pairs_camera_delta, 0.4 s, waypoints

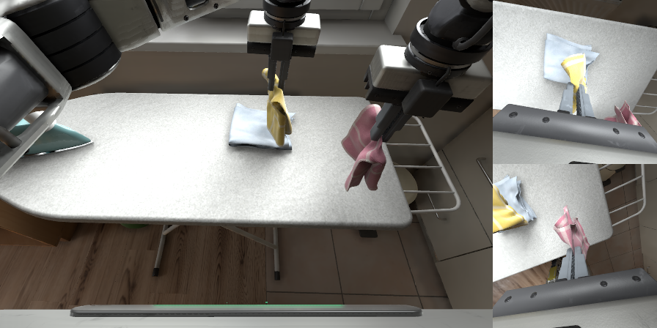R 208 -49 362, 0 54 84, 98 17 -11, 3. L 59 -160 465, 1 54 84, 99 10 -7, 8. Base. Head 0 57. Camera 1335, 0 -54 -84

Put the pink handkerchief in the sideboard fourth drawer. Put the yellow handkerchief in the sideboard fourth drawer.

R: position x=+0 y=+0 z=+0 grip=+1 | L: position x=+16 y=+15 z=+21 rotation rx=+0.1 ry=+0.0 rz=+0.3 grip=-4 | base forward=+0 left=+0 turn_left=+0.0 | head pan=+0.0 tilt=-0.1
